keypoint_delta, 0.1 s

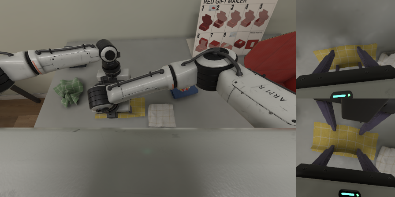R -135 542 217, -1 97 24, 100 0 6, 84. L -141 541 294, 1 98 -18, 100 0 6, 84. Base. Head 0 62. Camera 566, 0 88 47, 100 0 0

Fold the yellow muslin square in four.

R500505496500500500500500500 L500505500500500500500501500 B500500500 E500500
